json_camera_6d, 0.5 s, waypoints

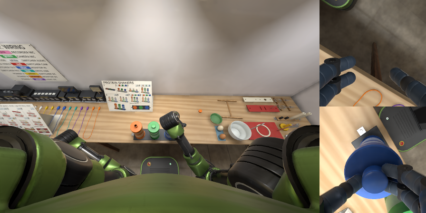R 83 134 741, 1 53 85, -47 75 -46, 20, tips 0 -18 143, 12 19 146, -12 19 145. L -520 304 697, 0 51 86, -88 42 -24, 43, tips 0 31 145, 12 -30 147, -12 -30 146. Base. Camera 924, 0 -51 -86
{"right": {"position": [0.083, 0.134, 0.741], "rotation": [0.880, 0.398, -0.259, -0.475, 0.751, -0.460], "gripper": 0.020, "thumb": [0.000, -0.018, 0.143], "index": [0.012, 0.019, 0.146], "middle": [-0.012, 0.019, 0.145]}, "left": {"position": [-0.520, 0.304, 0.697], "rotation": [0.483, 0.752, -0.448, -0.876, 0.417, -0.243], "gripper": 0.043, "thumb": [0.000, 0.031, 0.145], "index": [0.012, -0.030, 0.147], "middle": [-0.012, -0.030, 0.146]}, "base": [0.000, 0.000, 0.000]}

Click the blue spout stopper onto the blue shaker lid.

{"right": {"position": [0.083, 0.129, 0.734], "rotation": [0.881, 0.394, -0.262, -0.473, 0.752, -0.460], "gripper": 0.005, "thumb": [0.000, 0.012, 0.127], "index": [0.012, -0.008, 0.134], "middle": [-0.012, -0.007, 0.134]}, "left": {"position": [-0.520, 0.302, 0.698], "rotation": [0.483, 0.752, -0.448, -0.876, 0.417, -0.245], "gripper": 0.043, "thumb": [0.000, 0.030, 0.145], "index": [0.012, -0.030, 0.147], "middle": [-0.012, -0.030, 0.146]}, "base": [0.000, 0.000, 0.000]}
